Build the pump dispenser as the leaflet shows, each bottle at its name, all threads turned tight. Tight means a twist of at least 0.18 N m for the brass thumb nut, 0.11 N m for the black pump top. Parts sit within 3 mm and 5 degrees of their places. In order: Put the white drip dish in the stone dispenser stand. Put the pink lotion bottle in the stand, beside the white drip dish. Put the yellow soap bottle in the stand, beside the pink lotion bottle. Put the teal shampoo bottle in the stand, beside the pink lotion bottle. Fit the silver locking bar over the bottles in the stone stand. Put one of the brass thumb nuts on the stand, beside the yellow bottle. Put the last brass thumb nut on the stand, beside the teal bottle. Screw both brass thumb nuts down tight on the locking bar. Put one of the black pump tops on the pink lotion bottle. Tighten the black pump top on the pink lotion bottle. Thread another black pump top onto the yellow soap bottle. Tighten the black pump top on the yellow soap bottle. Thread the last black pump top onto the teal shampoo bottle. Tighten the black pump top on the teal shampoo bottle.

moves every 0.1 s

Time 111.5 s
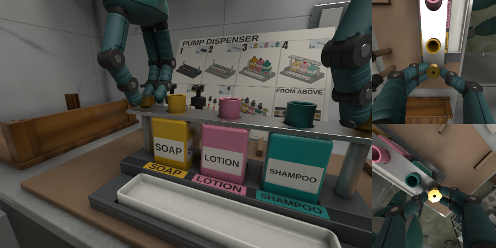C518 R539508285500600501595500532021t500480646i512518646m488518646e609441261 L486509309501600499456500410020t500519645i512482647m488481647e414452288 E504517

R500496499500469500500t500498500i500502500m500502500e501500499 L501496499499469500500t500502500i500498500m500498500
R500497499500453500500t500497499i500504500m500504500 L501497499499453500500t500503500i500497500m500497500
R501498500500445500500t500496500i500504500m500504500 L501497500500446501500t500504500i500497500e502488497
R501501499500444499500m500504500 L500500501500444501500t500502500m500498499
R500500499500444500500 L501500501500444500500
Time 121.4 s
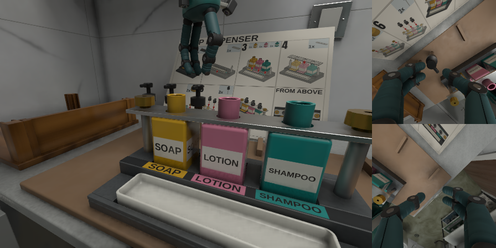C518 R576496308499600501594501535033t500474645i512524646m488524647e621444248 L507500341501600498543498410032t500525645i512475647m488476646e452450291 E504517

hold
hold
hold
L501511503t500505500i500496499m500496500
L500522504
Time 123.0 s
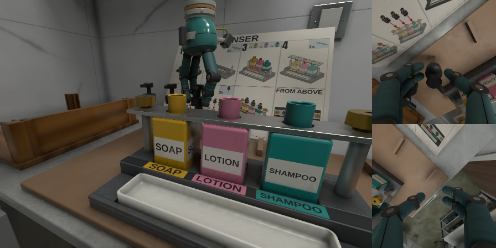C518 R577496309499600502594500535033t500474645i512524646m488524647e622444248 L507515342502600499543498410036t500527645i512474646m488474646e451458293 E504517

L501500499t500496500i500504500m500505500
Lt500497500i500504500m500505500
Li500504500
Lt500497499m500503499
Lt500489496i500508498m500508497
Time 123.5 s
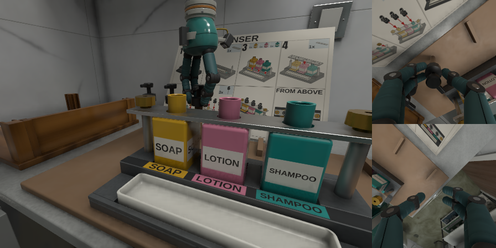C518 R577496309499600502594500535033t500474645i512524646m488524647e622444248 L508515342502600499543498410027t500523645i512478646m488479647e451458293 E504517

Lt500482493i500513496m500514495
L500499500t500484494i500512496m500512496
L500496500m500513496
L500492500t500488496i500509497m500511497
L500488500t500491498i500507498m500508498
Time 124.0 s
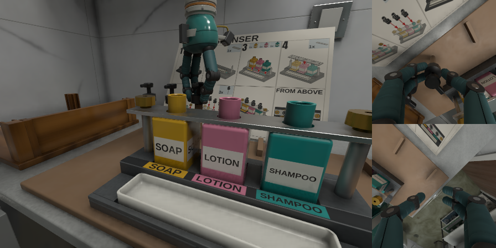C518 R577496309499600502594500535033t500474645i512524646m488524647e622444248 L508514342502600499543498410024t500521644i512480646m488479646e451457293 E504517

L500483500t500492498i500506498
L500474500
L500465499m500507498
L501458494500499501500t500492497i500505498
L502457486i500505499
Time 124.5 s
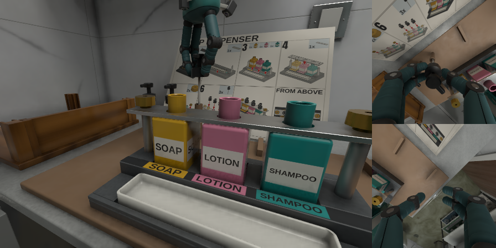C518 R577496309499600502594500535033t500474645i512524646m488524647e622444248 L508500341502600499543498410025t500521645i512479646m488479646e453449291 E504517

L504466470500500500500t500493498
L506478455e475478495
L506483448t500492497i500506498e476479494
L507484446t500491497m500508498
L508486446t500490497i500507498
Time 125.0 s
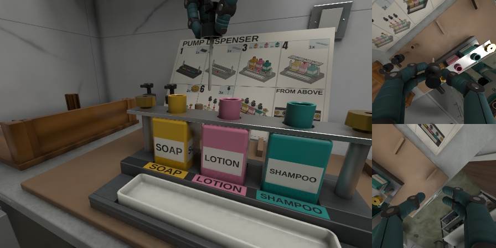C518 R577496309499600502594500535033t500474645i512524646m488524647e622444248 L511485318501600499543499410025t500521645i512479646m488479646e443438288 E504517

L508489448t500489497m500509498
L506495456
L504501466
L502503481t500492497i500506498m500507497
Lt500495498i500504499m500506498
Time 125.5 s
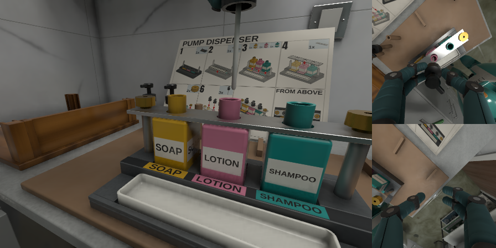C518 R577496309499600502594500535033t500474645i512524646m488524647e622444248 L513482297501600499543499410024t500521645i512479646m488479647e440433286 E504517

Lm500505498
Lm500505499
L500501500t500493498m500506499
L499509499499501500500
L498518499498502500500m500506498
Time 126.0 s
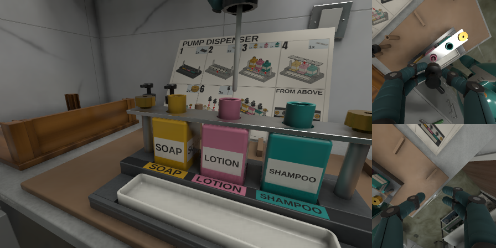C518 R577496309499600502594500535033t500474645i512524646m488524647e621444248 L513484297501600498543498410025t500522645i512479646m488479647e439434286 E504517

L498524500e498508504
L500526501
L500526501
L500527500
L500525500
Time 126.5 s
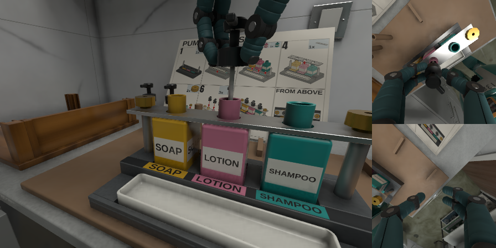C518 R577496309499600502594500535033t500474645i512524646m488524647e621444248 L513498297501600497542497409025t500522645i512479646m488479646e438440289 E504517

L500521500
L500512500
L500504500
hold
hold
